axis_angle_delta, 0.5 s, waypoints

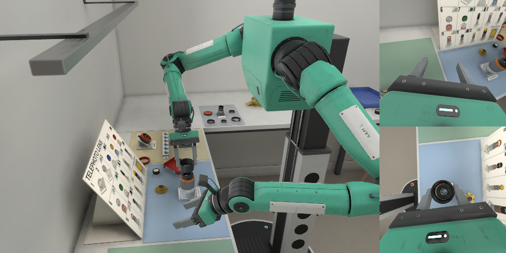R 409 103 151, -6 50 -87, 99 11 0, 56. L 444 376 148, 74 -35 -57, -42 -91 0, 75. Base. Camera 482 1046 776, -8 -89 -44, -100 10 -1

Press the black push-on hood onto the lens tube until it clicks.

right position: 0.0 -0.2 0.0; rotation: 0.08 -0.08 -0.99 0.1; gripper: 4.6
base: 0.0 0.0 0.0
